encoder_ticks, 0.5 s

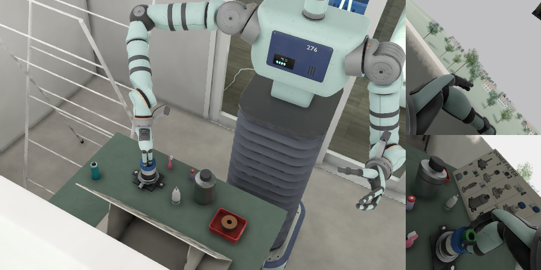R joints 30 81 -56 108 73 -33 22, 418 -336 111, -1 0 -100, 87 50 -1, 21, tips 13 23 104, 20 56 106, 5 57 105. L joints 5 20 11 131 45 -44 101, 475 260 406, 64 -75 14, -76 -65 -1, 81, tips 13 10 103, 18 -89 104, 3 -89 105. Torso joints 344. Base. Camera 1198 174 1188, -64 -27 -72, -44 90 6
2386,2966,1412,3282,2878,1671,2293,21,13,23,104,20,56,106,5,57,105,2108,2276,2178,3539,2560,1545,3201,81,13,10,103,18,-89,104,3,-89,105,344,0,0,2048

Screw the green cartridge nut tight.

2250,2740,1637,3381,2605,973,3280,6,15,38,100,19,47,103,5,49,102,2107,2275,2177,3539,2559,1545,3200,81,13,10,103,18,-89,104,3,-89,105,344,0,0,2048
